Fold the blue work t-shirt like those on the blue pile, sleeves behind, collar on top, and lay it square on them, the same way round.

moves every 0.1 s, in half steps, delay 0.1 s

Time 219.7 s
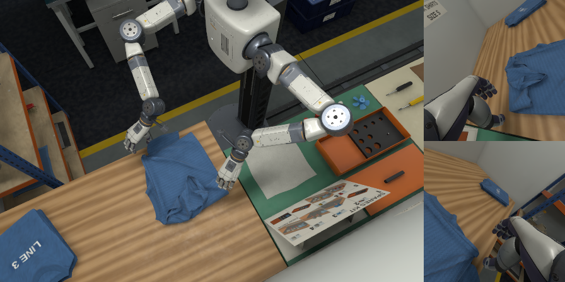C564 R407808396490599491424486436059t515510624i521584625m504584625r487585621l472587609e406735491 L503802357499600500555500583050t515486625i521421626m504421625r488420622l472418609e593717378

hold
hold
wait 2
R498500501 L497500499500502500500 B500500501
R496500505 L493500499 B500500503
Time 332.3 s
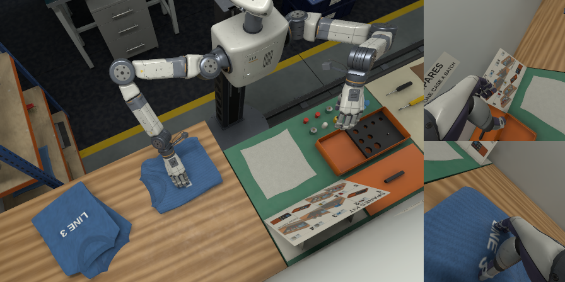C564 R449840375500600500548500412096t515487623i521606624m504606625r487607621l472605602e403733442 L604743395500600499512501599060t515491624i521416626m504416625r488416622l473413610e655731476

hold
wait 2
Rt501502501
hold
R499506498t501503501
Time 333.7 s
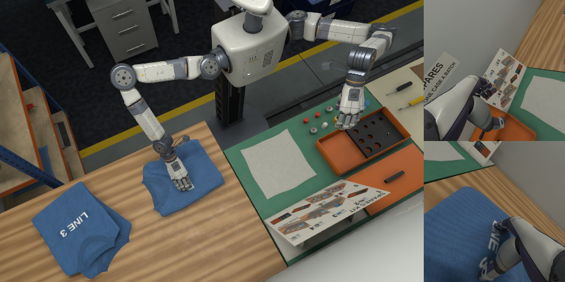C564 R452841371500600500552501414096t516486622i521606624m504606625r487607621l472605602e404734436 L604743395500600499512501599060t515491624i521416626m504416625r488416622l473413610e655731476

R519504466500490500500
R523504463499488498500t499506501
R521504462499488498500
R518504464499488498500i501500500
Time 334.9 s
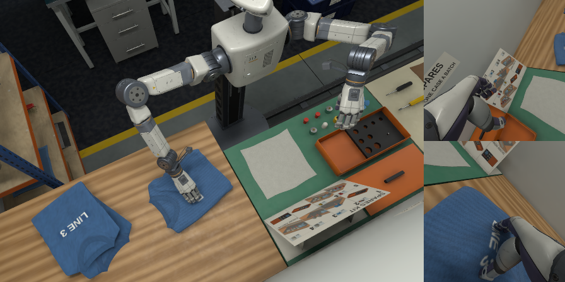C564 R461841357499600500566501425096t515489622i521605624m504606625r487607621l472605602e418726412 L604743395500600499512501599060t515491624i521416626m504416625r488416622l473413610e655731476

Rt499503501m500502501
hold
hold
hold
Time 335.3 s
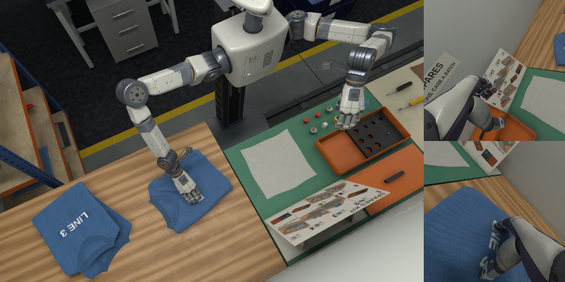C564 R461841356500600500566500425096t515489623i521606624m504607626r487607621l472605602e418727412 L604743395500600499512501599060t515491624i521416626m504416625r488416622l473413610e655731476

Rm499501499
R500506497500498500500
hold
hold
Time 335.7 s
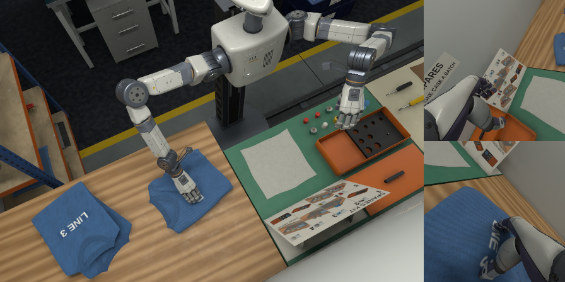C564 R461841356499600500566501425096t515489623i521606624m503607625r487607621l472605602e418726412 L604743395500600499512501599060t515491624i521416626m504416625r488416622l473413610e655731476

hold
Rm500500499
hold
Ri500499500m501500500
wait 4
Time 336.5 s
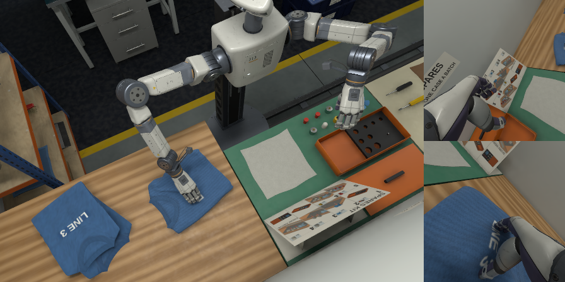C564 R461841356499600500566501425096t515490623i521606624m504606625r487607621l472605602e418726412 L604743395500600499512501599060t515491624i521416626m504416625r488416622l473413610e655731476

Ri499500500
hold
hold
hold
Ri501500500
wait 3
Rm500500501
hold
hold
Re487514510
hold
hold
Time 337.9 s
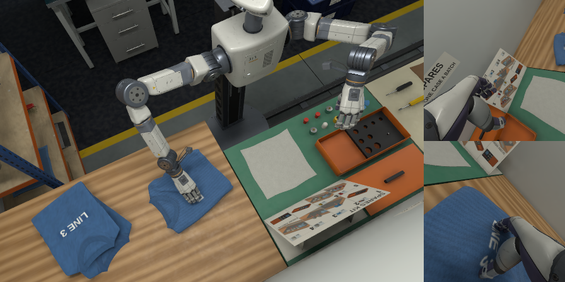C564 R461841356499600500566501425096t515490623i521606624m504606626r487607621l472605602e418726412 L604743395500600499512501599060t515491624i521416626m504416625r488416622l473413610e655731476

hold
Re488512511
Rm500500499
hold
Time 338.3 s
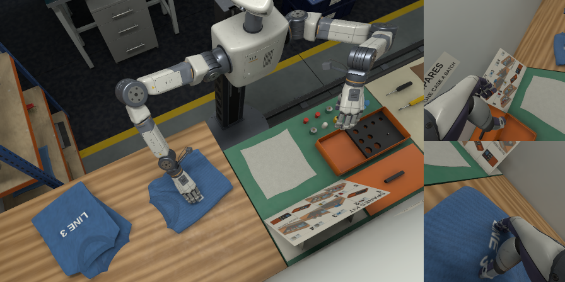C564 R461841356499600500566501425096t515490623i521606624m504606626r487607621l472605602e417727413 L605743395500600499512501599060t515491624i521416626m504416625r488416622l473413610e655731476

hold
hold
Re490514507
hold
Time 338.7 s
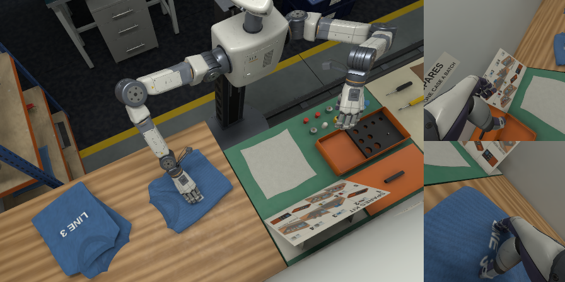C564 R461841356499600500566501425096t515490623i521606624m504606625r487607621l472605602e416728414 L604743395500600499512501599060t515491624i521416626m504416625r488416622l473413610e655731476

L499500498
hold
Re488512511
Rm500500501
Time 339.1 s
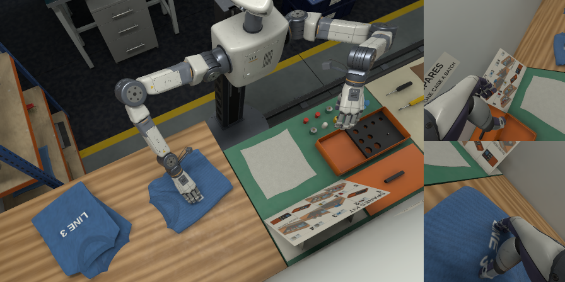C564 R461841356499600500566501425096t515490623i521606624m504606625r487607621l472605602e416729414 L604743395500600499512501599060t515491624i521416626m504416625r488416622l473413610e655731476

hold
hold
R506506491499498498500e492518503
R513506478499492498500e493526498
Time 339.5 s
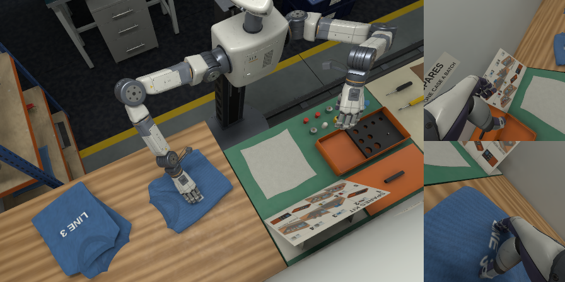C564 R461841356499600500566501425096t516490623i521606624m504607626r487607621l472605602e415729415 L604742395500600499512501599060t515491624i521416626m504416625r488416622l473413610e655731476

R519506468499490498500e499532488
R521506465500488500500e499534488
R523506463500488500500e499538488
R524506462499488498500e499542488
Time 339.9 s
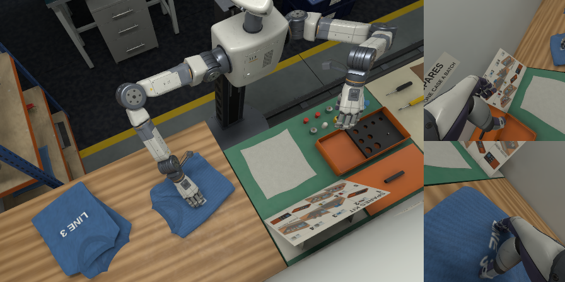C564 R464841351499600500571501430096t515490623i521606624m504606626r487607621l472605602e415734414 L604743395500600499512501599060t515491624i521416626m504416625r488416622l473413610e655731476

R526506461499486498500m500501499e499552488
R527506460499486498500e490574500
R529506456499484498500e480616517
R524506455499486498500e484652529
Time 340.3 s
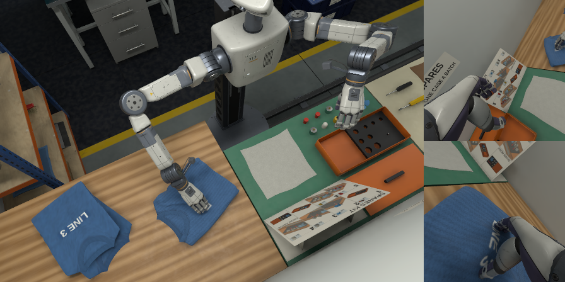C564 R469841344499600500577501437096t515490623i521606624m504606625r487607621l472605602e414743412 L604742395500600499512501599060t515491624i521416626m504416625r488416622l473413610e655731476

R524506455499486498500e502658523
R521508457500488500500m500501500e522630506
R528506454499486498500m500501500
R528506454499486498500
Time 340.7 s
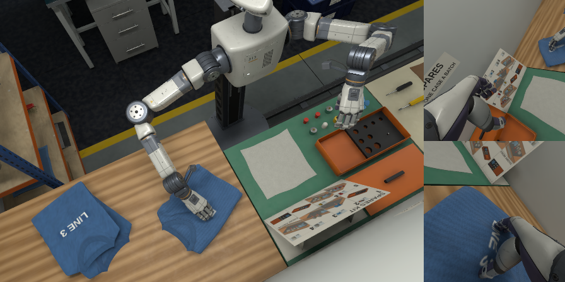C564 R474841335499600500583501444096t516490623i521606624m504606625r487607621l472605602e414770416 L604742395500600499512501599060t515491624i521416626m504416625r488416622l473413610e655731476

R529506456499484498500t498502500
R528506457500484500500
R528506457499484498500
R527506455499486498500
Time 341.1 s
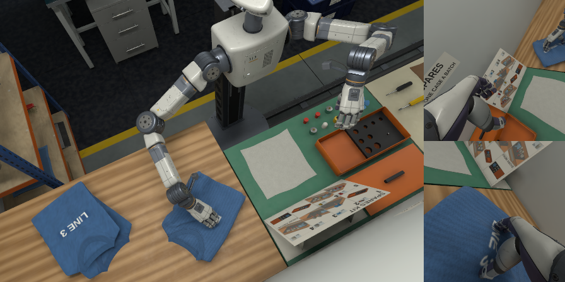C564 R480841326500600500589501454096t516490623i521606624m504606625r487607621l472605602e425784408 L604743395500600499512501599060t515491624i521416626m504416625r488416622l473413610e655731476

R528506457499486498500
R528506457500484500500m500501500
R528506457500484500500m500501501
R527506455499484498500t498503500
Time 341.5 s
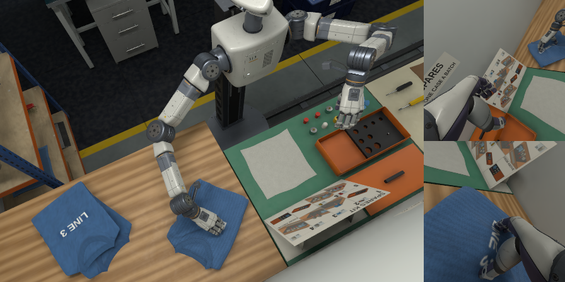C564 R484841319499600501592501462096t516490623i521606624m504607625r487607621l472605602e433788402 L604743395500600499512501599060t515491624i521416626m504416625r488416622l473413610e655731476

R527506455499486498500
R528506457499486498500m499501500
R524506462500488500500
R520506470500490500500m499500500
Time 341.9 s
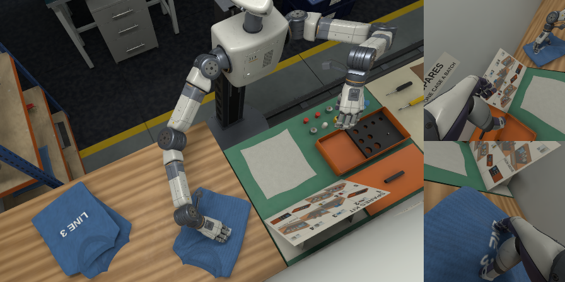C564 R490841310500600500596500471096t516491622i521606624m504607626r487607621l472605602e446788394 L604743395500600499512501599060t515491624i521416626m504416625r488416622l473413610e655731476

R513506478498492501500
R512506479499492498500
R508506484499494498500m500500499
R506506491
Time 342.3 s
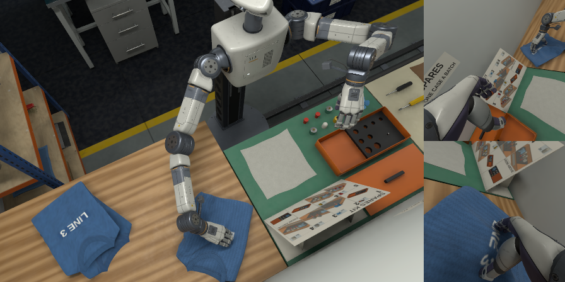C564 R492841306500600500597500476096t515491622i521606624m504606626r487607621l472605602e454786388 L604742395500600499512501599060t515491624i521416626m504416625r488416622l473413610e655731476

hold
hold
hold
R500492500
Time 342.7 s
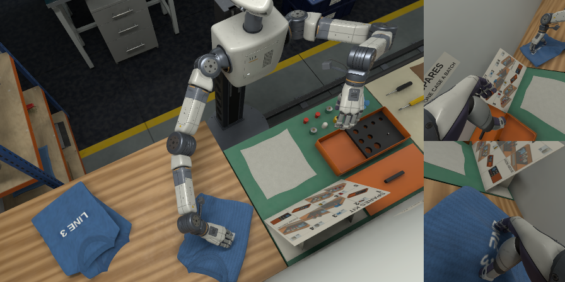C564 R493841305500600500597500476096t515491622i521606624m504606625r487607621l472605602e456786387 L604743395500600499512501599060t515491624i521416626m504416625r488416622l473413610e655731476

R500480500
R500470500
R500466500
R499464498t500498501
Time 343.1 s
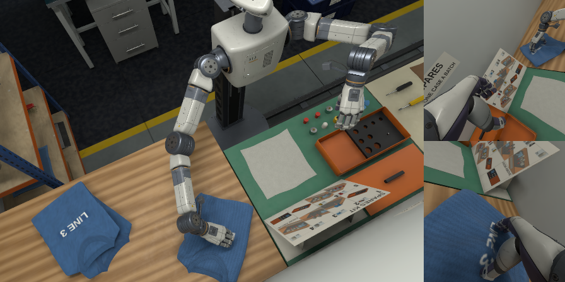C564 R493837305500600500597500476096t514492623i521606624m504606625r487607621l472605602e455785387 L604743394500600499512501599060t515491624i521416626m504416625r488416622l473413609e655731476

R497462500500502500500t501496500
R484458509500510500500
R468450517500522500500t501498500
R457444522500528500500
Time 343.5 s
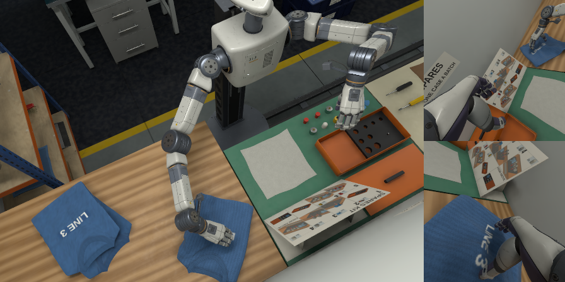C564 R491829306500600500596500472096t515489623i521606624m504606625r487607621l472605602e451783388 L605743394500600499512501599060t515491624i521416626m504416625r488416622l473413610e655731476

R458442524500530500500
R459444523500528500500
R459446523502528499500e441478534
R459446523502528499500e445474533
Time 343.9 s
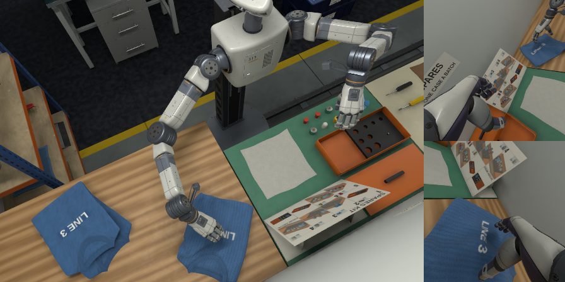C564 R482817311499600499588500453096t515488623i521606624m504606625r487607621l472605602e437780395 L604743395500600499512501599060t515491624i521416626m504416625r488416622l473413610e655731476

R461448521500526500500
R474464515500518500500
hold
hold
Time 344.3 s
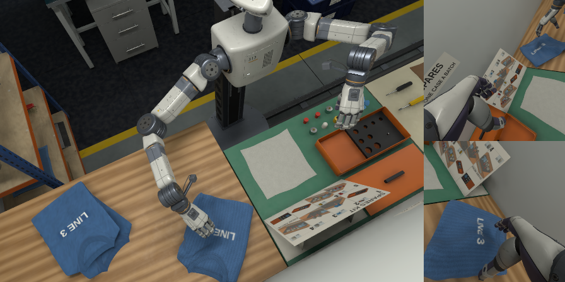C564 R476809315500600500580500440096t515488623i521606624m504606625r487607621l472605602e427774401 L604742395500600499512501599060t515491624i521416626m504416625r488416622l473413610e655731476

hold
hold
hold
R497500500
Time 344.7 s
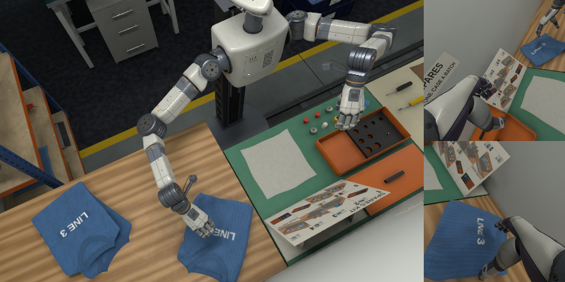C564 R476809314500600500580500440096t515488623i521606624m504606625r487607621l472605602e427774401 L604743394500600499512501599060t515491624i521416626m504416625r488416622l473413610e655731476

hold
hold
hold
hold
hold
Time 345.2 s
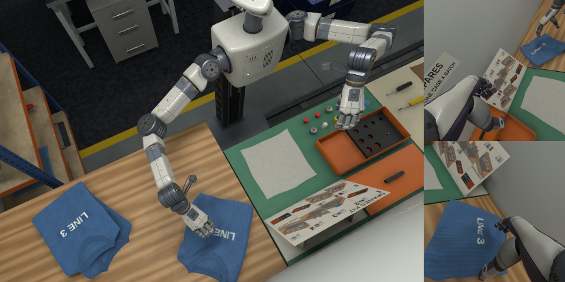C564 R476809314500600500580500440096t515488623i521606624m504606625r487607621l472605602e427774401 L604743395500600499512501599060t515491624i521416626m504416625r488416622l473413610e655731476

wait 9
B500500499
B500500493
B500500483
B500500471
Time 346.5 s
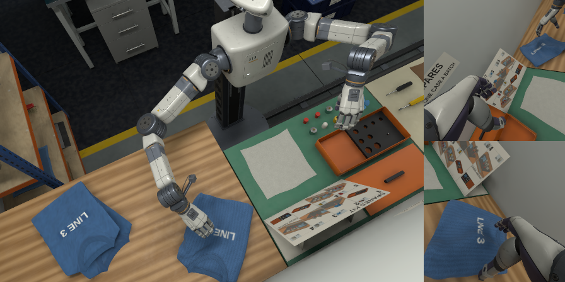C564 R475809315500600500580500440096t515488623i521606624m504606625r487607621l472605602e426774402 L604743394500600499513501599060t515491624i521416626m504416625r488416622l473413610e655731475

B500500459
B500500449
B500500440
B500500432
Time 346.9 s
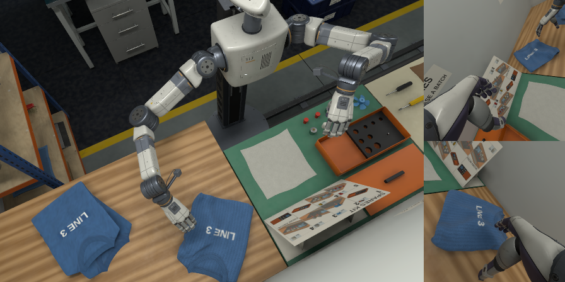C564 R455809321500600500573500432096t515488623i521606624m504606625r487607621l472605602e416774413 L592743386500600499523501597060t515491624i521416626m504416625r488416622l473413610e651731461

B500500426
B500500422
B500500418
B500500418
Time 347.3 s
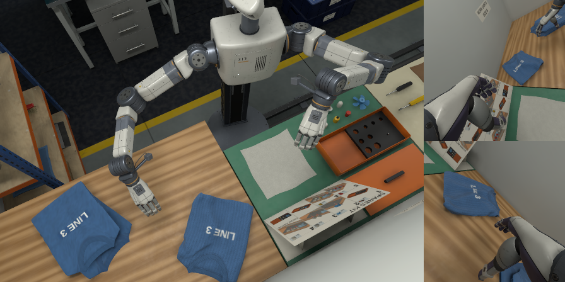C564 R418809340500600500557500418096t515488623i521606624m504606625r487607621l472605602e399774438 L566743375500600500543500590060t515491624i521416626m504416625r488416622l473413610e640731436

B500500418
B500500421
B500500426
B500500432
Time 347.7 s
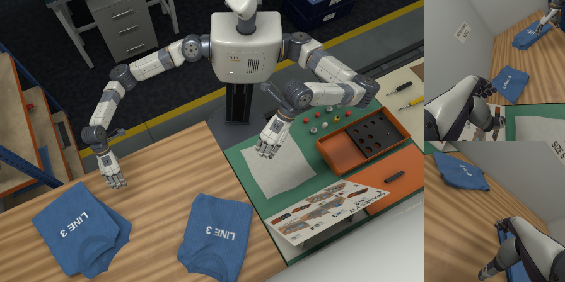C564 R383809369500600500536500407096t515488623i521606624m504606625r487607621l472605602e388774469 L534743369500600500563500578060t515491624i521416626m504416625r488416622l473413610e621731410

B500500440
B500500448
B500500459
B500500469
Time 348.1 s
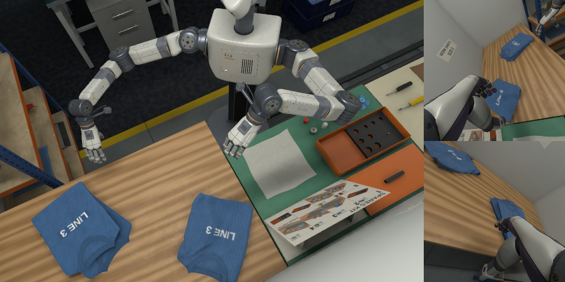C564 R361809397500600500519500402096t515488623i521606624m504606625r487607621l472605602e384774494 L510743369500600499576500565060t515491624i521416626m504416625r488416622l473413610e603731395

B500500481
hold
hold
hold
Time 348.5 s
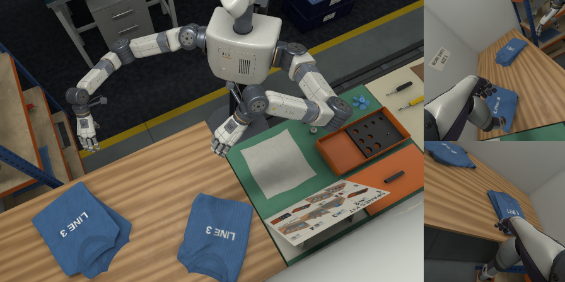C564 R355809407500600500513500401096t515488623i521606624m504606625r487607621l472605602e384774503 L502743370500600499580500560060t515491624i521416626m504416625r488416622l473413610e596731390

hold
hold
hold
E503501
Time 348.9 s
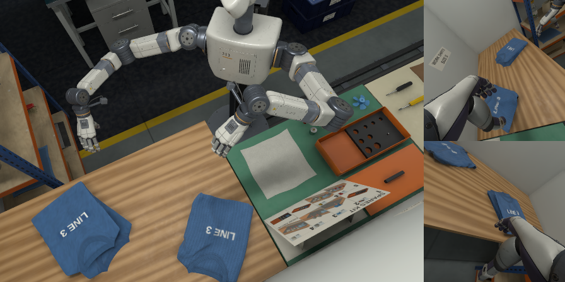C564 R355809407500600500513500401096t515488623i521606624m504606625r487607621l472605602e384774503 L502743370500600499580501560060t515491624i521416626m504416625r488416622l473413610e596731390

E520506
E550514
E585524
E613532
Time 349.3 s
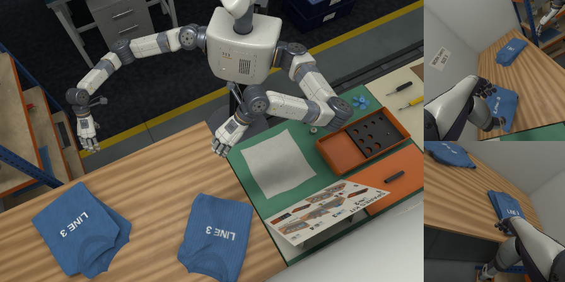C564 R355809407500600500513500401096t515488623i521606624m504606625r487607621l472605602e384774503 L502743370500600499580501560060t515491624i521416626m504416625r488416622l473413610e596731390

E627536
E625535
E605530
E571520
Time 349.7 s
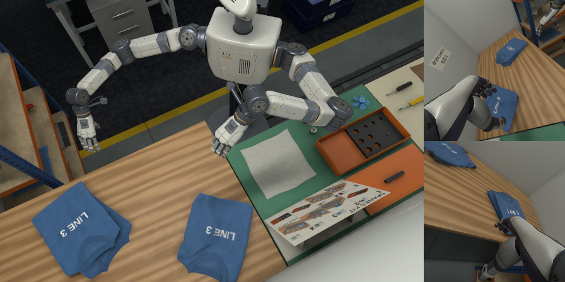C564 R355809407500600500513500401096t515488623i521606624m504606625r487607621l472605602e384774503 L502743370500600499580501560060t515491624i521416626m504416625r488416622l473413610e596731390

hold
hold
hold
hold
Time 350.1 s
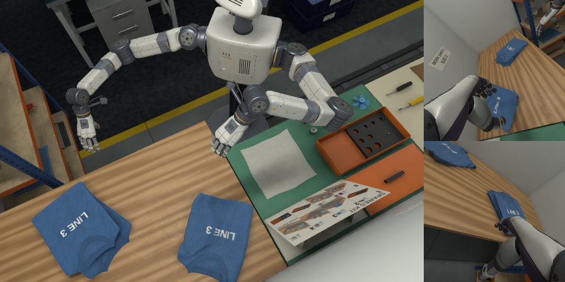C564 R355809407500600500513500401096t515488623i521606624m504606625r487607621l472605602e384774503 L502743370500600499580501560060t515491624i521416626m504416625r488416622l473413610e596731390

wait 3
Rt502501501i500501500
Rt528518503i501510496m500506500r500502500
Rt554549492i502519490m500517497r499511496l498502499
Rt555576473i504531478m501530490r497523489l495507495
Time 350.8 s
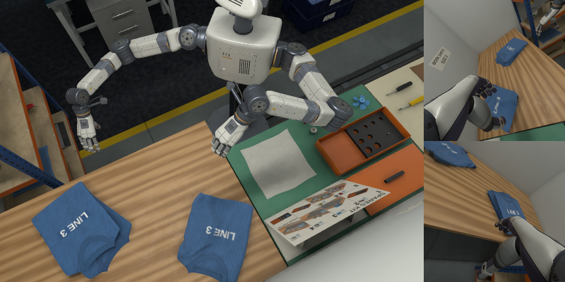C564 R355809407500600500513500401096t524492624i522610623m504608625r487608621l472605602e384774503 L502743370500600499580501560060t515491624i521416626m504416625r488416622l473413610e596731390

Rt522586456i504527477m501536481r496528483l491513489
Rt489567461i503516485m501523485r497519487l491515486
Rm500510491r498510492l494510490
Rt490511493i501500499m500504495r499505495
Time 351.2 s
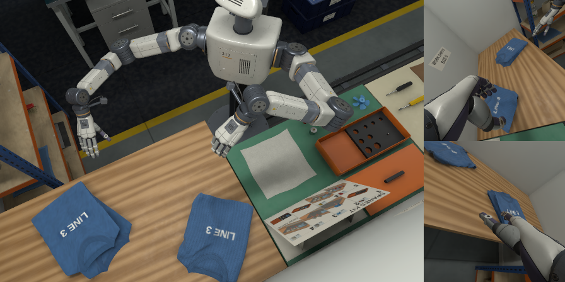C564 R355809407500600500513500401042t573587584i526642599m504647608r484637606l464616593e384774503 L502743370500600499580501560060t515491624i521416626m504416625r488416622l473413610e596731390

Rt496499504i501493507m500487510r500498502
Rt492491512i502486513m500431520r502458519l501485511
Rt483486515i502474520m501396487r506410503l509442514
Rt476484512i502479514m501417448r507408456l515420484
